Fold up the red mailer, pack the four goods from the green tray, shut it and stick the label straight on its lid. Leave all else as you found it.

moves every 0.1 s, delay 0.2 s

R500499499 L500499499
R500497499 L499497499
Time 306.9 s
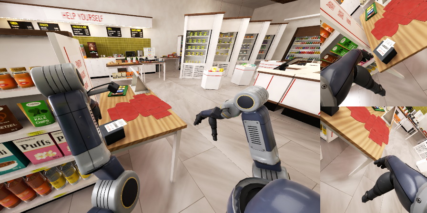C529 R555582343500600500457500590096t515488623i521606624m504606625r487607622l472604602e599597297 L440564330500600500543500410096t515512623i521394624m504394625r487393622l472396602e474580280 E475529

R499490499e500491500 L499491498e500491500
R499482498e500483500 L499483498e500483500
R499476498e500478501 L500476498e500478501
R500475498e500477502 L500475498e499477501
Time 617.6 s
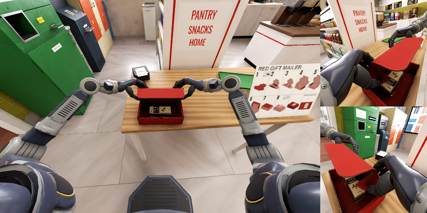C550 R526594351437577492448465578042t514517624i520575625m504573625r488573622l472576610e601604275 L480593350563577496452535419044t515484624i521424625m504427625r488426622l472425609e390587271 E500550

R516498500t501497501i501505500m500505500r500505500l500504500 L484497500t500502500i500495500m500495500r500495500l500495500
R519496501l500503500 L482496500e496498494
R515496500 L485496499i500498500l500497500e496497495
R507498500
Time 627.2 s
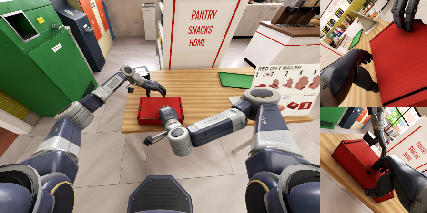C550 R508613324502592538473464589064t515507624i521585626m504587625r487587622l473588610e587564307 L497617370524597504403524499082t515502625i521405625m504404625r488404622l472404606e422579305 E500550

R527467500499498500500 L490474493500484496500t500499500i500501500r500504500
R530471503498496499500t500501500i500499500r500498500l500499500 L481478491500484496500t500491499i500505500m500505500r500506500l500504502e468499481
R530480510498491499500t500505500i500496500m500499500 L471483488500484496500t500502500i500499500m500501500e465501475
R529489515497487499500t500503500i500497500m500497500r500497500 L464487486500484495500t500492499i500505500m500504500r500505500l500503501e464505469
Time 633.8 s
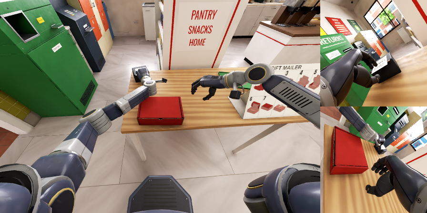C550 R552591346487598517419479555047t515516624i521578625m504578625r487579622l473581609e626554262 L473609413476573564526568432021t515470623i524434624m506434624r490460565l479461559e437590304 E500550

Lt500502501
L497503505501500500500
L494507513502500501500
L493507516502500501500
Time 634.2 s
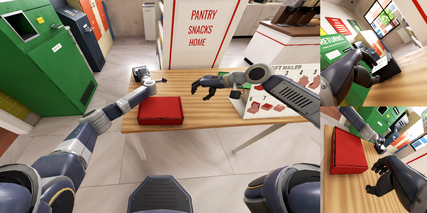C550 R552591346487598517419479555047t515516624i521578625m504578625r487579622l473581609e626554262 L472609414476573564526569432029t515475624i524431625m506431625r490460566l479461560e437590305 E500550

L494505515502500500500
L494503513
L494502511
L496501507
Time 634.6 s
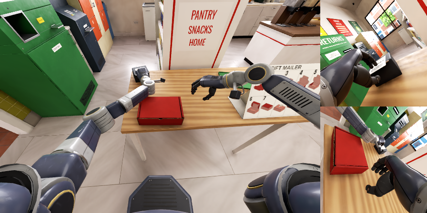C550 R552591346487598517419479555047t515516624i521578625m504578625r487579622l473581609e626554262 L470612421475571566525570434029t515475625i524431625m506431625r490460566l479461560e441588306 E500550

hold
hold
L498498498
hold
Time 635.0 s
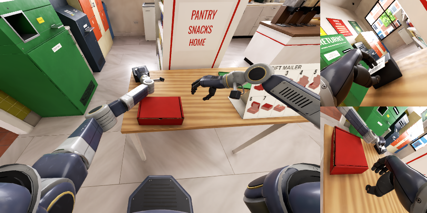C550 R552591346487598517419479555047t515516624i521578625m504578625r487579622l473581609e626554262 L469613423475571566525571434029t515475625i524431625m506431625r490460566l479461560e443587307 E500550

Lt500497500i500502500m500502500
Lt501495499r500500499
Lt500498500i500501500m500501500
Lt500494499i500502500m500502500
Lt500499500i500502500
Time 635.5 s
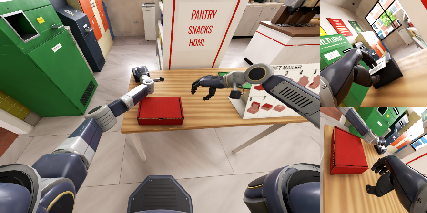C550 R552591346487598517419479555047t515516624i521578625m504578625r487579622l473581609e626554262 L469613423475571566525571434021t515470624i524434625m506434625r490460566l479461560e443587307 E500550

Lt500496499
L500499498t500501500i500501500
Lt500495499i500503499m500503499
Lt501488496i499507498m500506497r500500497l500500497
Lt500501501i500501501m501501501r500500501l501500500
Lt500502501i500499501m500499501r500500501l500500501
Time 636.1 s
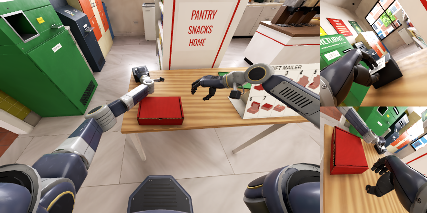C550 R552591346487598517419479555047t515516624i521578625m504578625r487579622l473581609e626554262 L469613423475571566525571434012t515464623i523438624m506437624r490460565l479461559e443587307 E500550

Lt501493498i500503499m500504499r500499500l500499500
Lt500501501i500501500m500501500r500500501l500500501
Lt500494498i500505499m500504499r500500499l500500499
L499499498t500494498i499505499m500504499r500500497l500500498
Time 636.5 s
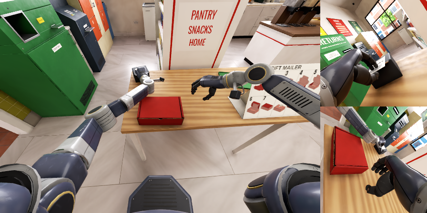C550 R552591346487598517419479555047t515516624i521578625m504578625r487579622l473581609e626554262 L469613423475571566525571434007t516461622i523440624m506440624r490460565l478460559e443587307 E500550

Lt501490496i499506498m500506498r500500497l501500497
L499499498t501491497i499505498r500500497
Li499506498m500507497r500499498l500499498
L499500498500500500500t501492497m499508497r500499498l500499498
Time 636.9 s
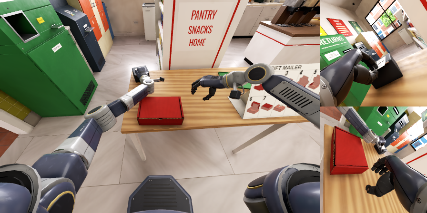C550 R552591346487598517419479555047t515516624i521578625m504578625r487579622l473581609e626554262 L469612423475571566525571434003t516459622i523442624m506440624r490460563l479461557e442587307 E500550

Lt501491497i499507498r500499498
Lt501489496i499507498m499509496l500500499
Lt501488495i499508497r500499498l500500499
Lt501487495i499509497m500510496
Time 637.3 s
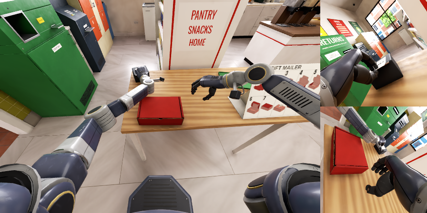C550 R552591346486598517419479555047t515516624i521578625m504578625r487579622l473581609e626554262 L469612423475570567525571434001t516458622i523443624m506441624r490459560l479460555e442587307 E500550

Lt501486495
Lt501485494i499510497m499511495l500499499
L499497499t501485493i498510496m499512494r499500499
L499490499t501483492i498512495m499514493l500499499
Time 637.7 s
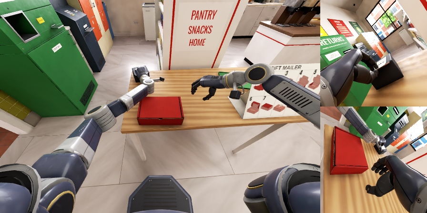C550 R552591346487598517419479555047t515516624i521578625m504578625r487579622l473581609e626554262 L469612423475570567525571435000t516457622i523443625m506441624r490458559l478459554e442587307 E500550

L500484498500500500500m500512494r500499498l500500498
L501480496501500501500t501486494i498511496m499510496r500499498
L500477494503500501500t501488495i498508497m499506497e493493502
L500475493506500502500t500490496m499505498
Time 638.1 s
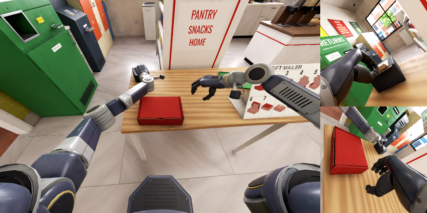C550 R552591346487598517419479555047t515516624i521578625m504578625r487579622l473581609e626554262 L469606422474570567524572435000t516456621i523445624m506446623r490457557l478459552e441586307 E500550

L501472493508500503500t500492497i499506498m500504498l501499499
L502471492509500503500t500493498i499505498m500503499
L503470491509500503500t500494498
L502470491509500503500t500496499i499504499m500502499
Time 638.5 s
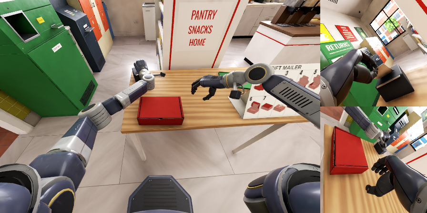C550 R552591346487598517419479555047t515516624i521578625m504578625r487579622l473581609e626554262 L470594420472561574522579443000t516456622i523445624m506446623r490457556l478458551e437584307 E500550

L501479494507500503500t500497499i500503499
L500492497t499498499m500501499
Lm500502499
hold
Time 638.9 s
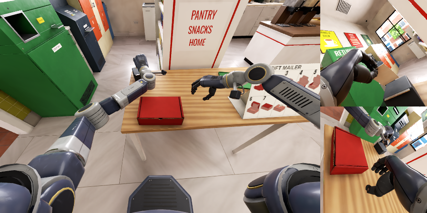C550 R552591346487598517419479555047t515516624i521578625m504578625r487579622l473581609e626554262 L471585418470553580518585451000t515457622i523445624m506445624r490457556l478458551e435584307 E500550

R499499500t500501500i500498500m500499500r500499500l500499500 L499500497t500496499
R494499514500497498500t500504500 L499498482501503500500e484505494
R488499531499494497500t500501500r500498500 L498496463503507500500t500495499i499503499e466513484
R484499541499494496500t500505500i500498500m500499500l500498500 L496496453504508500500t500496499e462518478
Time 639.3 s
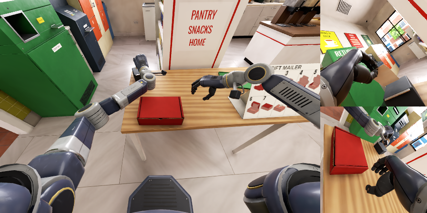C550 R551591349487598517418480554045t515517624i521577625m505577625r488578622l473580609e625554266 L471584415471552580517585451000t515457622i523446624m506445624r490457556l478458551e432585306 E500550

R483499542499494495500t500500501i500499500r500498500l500499500 L496496451504509500500t500497499e465518475
R484499542499493495500t500504500i500498500m500499500l500498500 L497495451504509501500t499499500m500502500e468517473
R485499540499493496500t500499500i500499500m499499500l500499500 L498494450504509501500t499500500i500502500m500501500e470515472
R490499526500496497500 L498495451504509501500i500501500l500501501e472513471
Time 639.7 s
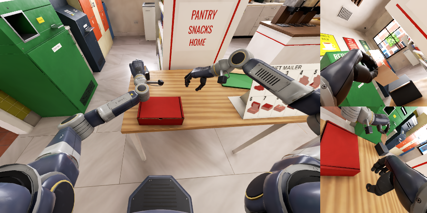C550 R545591367492599513412487545041t515519624i521575625m505576625r488576622l473578609e614552286 L471583394482547587510588454000t515458623i523446624m506445624r490457556l478458551e416593295 E500550

R496499509m500499500 L498495451504509501500t500501500i501500500m501500500r500500501l500501502e474512469
L498494450504509501500t500502500i500499500m501499500r500501502e476510467
R501499498500500500500 L499494451504508501500r500501503l501501503e477507468
L499496468503506500500m500499501r500501503l501501503
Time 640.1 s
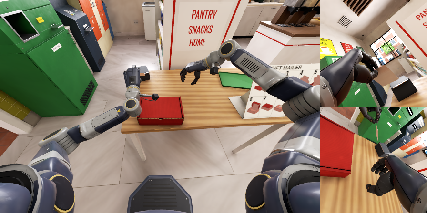C550 R543591374494599512410489542041t515519624i521575625m504575625r488576622l472578609e608552293 L471580373494541591503591459000t515459623i523446625m506445624r490458557l478459552e405598281 E500550

L499499488t501503501i501498500m500499501r500501505l500501504
Lt501504502i501498501l500501503
hold
Lt500502501r500500502l500500502
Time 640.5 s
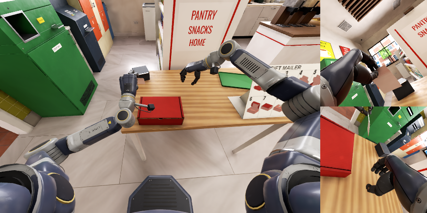C550 R543591375494599512410489542041t515518624i521575625m504575625r488576622l472578609e608552293 L470579365498539592501592461004t515463624i524444625m507444625r490459563l478460556e401599275 E500550

Lr500500502
Lr500500502l500500502 B495498500
Ll501500501 B483494500
Lt500499500r500501501 B468489501
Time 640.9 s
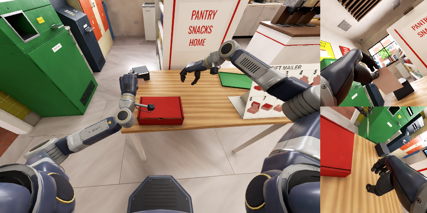C550 R543592374494599512410490542041t515518624i521575625m504575625r488576622l472578609e608552292 L471579365498539592501592461006t515464625i524443626m507444625r490459565l478461559e401599275 E500550

Ll501500501 B457486501
Lt500499499 B454485501
B458486501
B470490501
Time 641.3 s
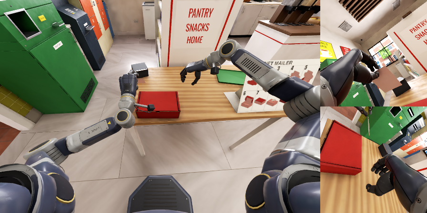C550 R543591374494599512410489542041t515518624i521575625m504575625r488576622l472578609e607551295 L471579364498539592501592461005t515464625i524443626m507444625r490460566l479461559e400599277 E500550

B486495500
hold
hold
L499500500t499499500
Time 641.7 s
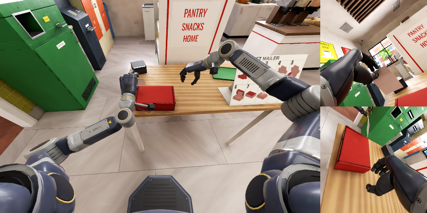C550 R543591375494599512410489542041t515518624i521575625m504575625r488576622l472578609e607552294 L470579366498539592501592461005t515463624i524443626m507444625r490460566l479461560e400599276 E500550

hold
hold
hold
hold
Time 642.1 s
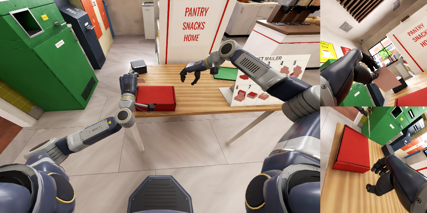C550 R543591375494599512410489542041t515518624i521575625m504575625r488576622l472578609e608552293 L471579365498539592501592461004t515463624i524443626m507444625r490460566l479461560e401599275 E500550

hold
hold
hold
Lt500501500
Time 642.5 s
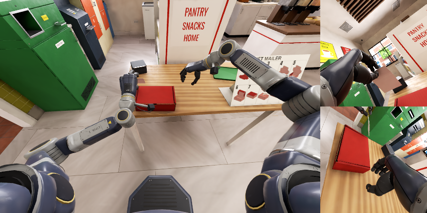C550 R543591375494599512410489542041t515518624i521575625m504575625r488576622l472578609e608552293 L471579365498539592501592461004t515463624i524443626m507444625r490460566l479461560e401599275 E500550

hold
Lt501501501
L512501500
L530504500
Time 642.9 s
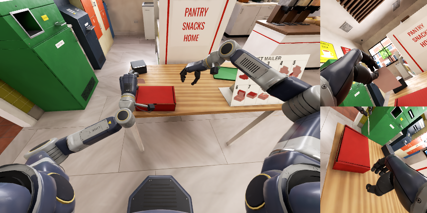C550 R543591375494599512410489542041t515518624i521575625m504575625r488576622l472578609e608552293 L471579365498539592501592461005t515463624i524443626m507444625r490460566l479461560e401599275 E500550

L542506500500501500500e531506527
L545506500t500499500e533503527
L542506500e534503524
L538508500t500499499e532503519
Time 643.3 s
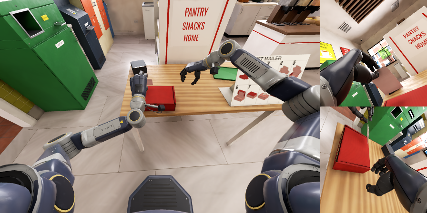C550 R543591375494599512410489542041t515518624i521575625m504575625r488576622l472578609e608552293 L487582366499539592501592461005t515464625i524443626m507444625r490460566l479461560e413601285 E500550

L527513499
L514519499500501500500
L504521497
L500519493
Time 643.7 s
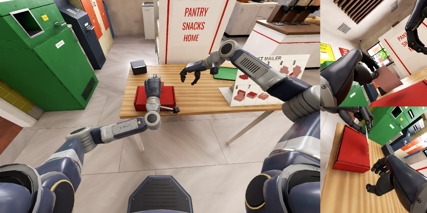C550 R543592375494599512410489542041t515518624i521575625m504575625r488576622l472578609e607552293 L499588366499539592501592461004t515462624i524443626m507444625r490460566l479461560e423604290 E500550

L499517491t499501500
L499515490
L500515490e499504495
L499515491e499503496
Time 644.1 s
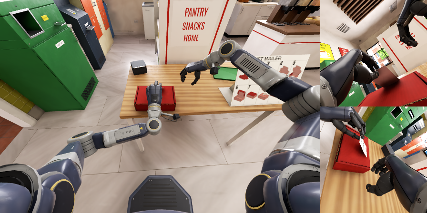C550 R543592375494599512410489542041t515518624i521575625m504575625r488576622l472578609e608552293 L499596363500539592500592461005t515463624i524443626m507444625r490460566l479461560e423607286 E500550

L499515492
L499515493
L500515494
L500515494
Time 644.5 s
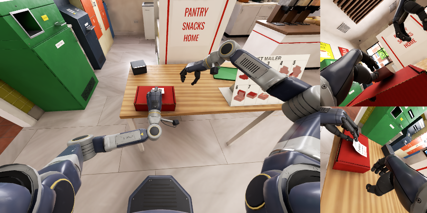C550 R543591375494599512410489542041t515518624i521575625m504575625r488576622l472578609e608552293 L499603360500539592500592461005t515463624i524443626m507444625r490460566l479461560e422609284 E500550

L499511495
Lt501499500
hold
hold
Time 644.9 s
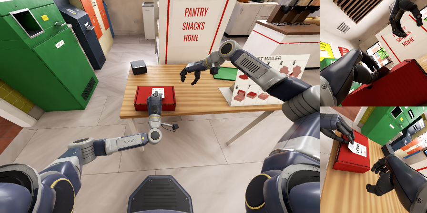C550 R543591375494599512410489542041t515518624i521575625m504575625r488576622l472578609e608552293 L499608358500539592500592461005t515463624i524443626m507444625r490460566l479461560e422611282 E500550

R479502503500495498500
R458506507500491496500
R449507509500489495500e461497530 L499500500t501500501
R450507509500490496500e459497527
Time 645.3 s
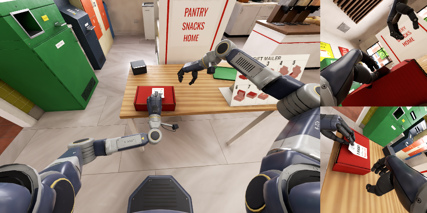C550 R534593376496599511407492536041t515518624i521575625m504575625r488576622l472578609e601552299 L499607358500539592500592461004t515463624i524443626m507444625r490460566l479461560e422611282 E500550

R452508507500491497500e459501523
R454512505500492497500e459505519
R455517503e462507516 Lt500501500e500498502
R458521501501498499500e468511512
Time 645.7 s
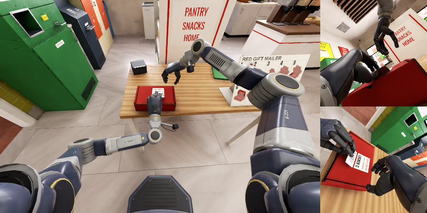C550 R513597380500599510402498522041t515518624i521575625m504575625r488576622l472578609e583551309 L499607358500539592500592461004t515463625i524443626m507444625r490460566l479461560e422610282 E500550

R469521499e477509508
R481519498e486509504 Lt500500499
R491515499
R497513498
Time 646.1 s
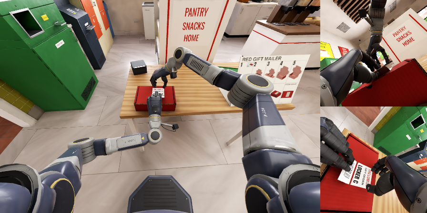C550 R499606380501599511402499520041t515518624i521575625m504575625r488576622l472578609e573555312 L499607358500539592500592461005t515463625i524443626m507444625r490460566l479461560e423610282 E500550

R500507492
R501502486t500501500 L500499499
R501503483 L500499500
R501503484
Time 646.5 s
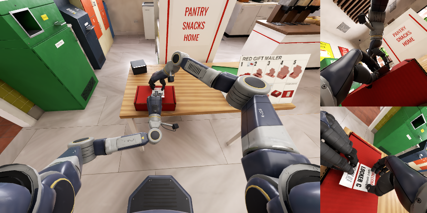C550 R498609378500599511402498520041t514519624i521574625m504575625r488576622l472578609e575557312 L499607358500539592500592461006t515464624i524443626m507444625r490460566l479461560e422610282 E500550

R501502489499500500500
R501502494 L500500500
Ri501501501
Rt503499501 Lt499499500
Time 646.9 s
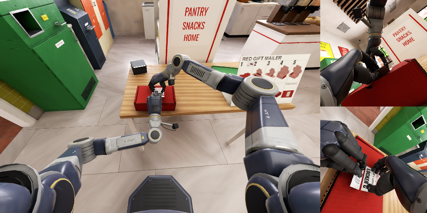C550 R498609374500599511402498521040t513520624i521575625m504575625r488576622l472578609e579557311 L499607359500539592500592461005t515463624i524443626m507444625r490460566l479461560e422610283 E500550

L500499499t499503500i500498499m500497500
Rt502499501 L500497499
L500495499t500506500i500496500m500496500
R500503498t503498500 L500495497t500505500m500497500
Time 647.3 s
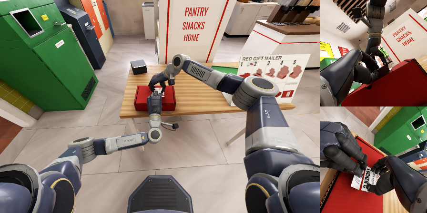C550 R498609374500599511402498521040t514520624i521575626m504575625r488576622l472578609e579557311 L499606359500539592500592461008t515465624i524442625m507442625r490460566l479461560e422610283 E500550

L500495494t500503500
L500496490i500499500
Ri500501499 L500497487t500497500
Rt499499500 L500497485
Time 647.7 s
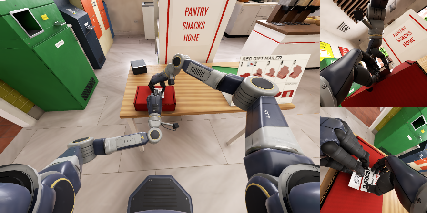C550 R498609374500599510402498520042t518518624i522575626m504575625r488576622l472578609e579557311 L499605357500539592500592461019t515473625i524439625m507439625r490460566l479461560e422610282 E500550

Rt496500500 L501498484t500494499
Rt495500500i499500500 L500499484
Rt494500500 L499499487t500499499i500499500m500499500e498499497
L495497488
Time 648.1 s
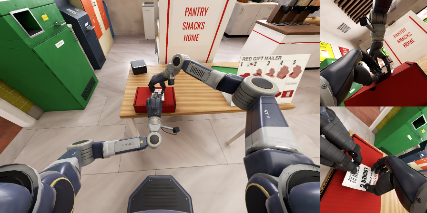C550 R498609374501599510402498521042t519518624i521575625m504575625r488576622l472578609e578557311 L499604351500539592500592461015t515468624i524439625m507439625r490460566l479461560e421612280 E500550

Rt494500500 L487496490t500502500i500498500m500498500
Rt496500500 L474493497498501501500
Rt498505500i500498500m500499500 L464491506496502501500t500502500i500498500m500498500
Rt500509499i500496500m500498500 L463495517491505501500
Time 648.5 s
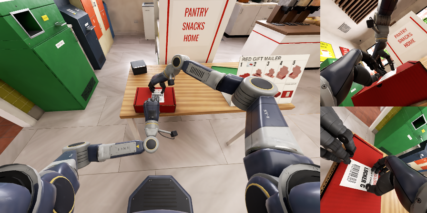C550 R498609374501599510402498521041t516519624i521575625m504575625r488576622l472578609e578557311 L493603348500540592500592460017t515469624i524437625m507437625r490460566l479461560e415610277 E500550

L469500525487508501500e461467496
Rt500507499i500497500 L476504525487508500500e469468498
Rt500501500i500499500 L482507520490506500500
Rt500498500i500501500m500501500 L490511510494504500500
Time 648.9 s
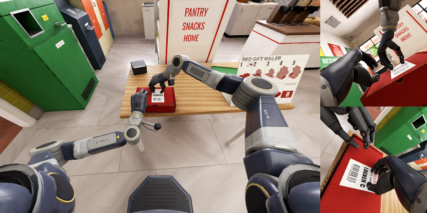C550 R498610374500599510402498520031t516526623i521572625m504573625r488576622l472578609e579557311 L480603357508554583494584446020t515471624i524436625m507436625r490460566l479461560e399597274 E500550

Rt499497500 L497514502
Rt499496501i500502500 L500509500
Rt499495501 L501503500
Lt500503501
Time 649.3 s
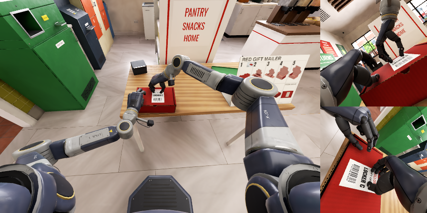C550 R498610374500599511402498520033t515525623i521572625m504574625r488576622l472578609e579557311 L477608359512559580492581442018t515468623i524436625m507436625r490460566l479461560e396595272 E500550

Lt500504501
R502502498t500495501i500502501 Lt500505502
R502503490 L501502500t500506502
R502503481 L501503500t500507502
R502503477
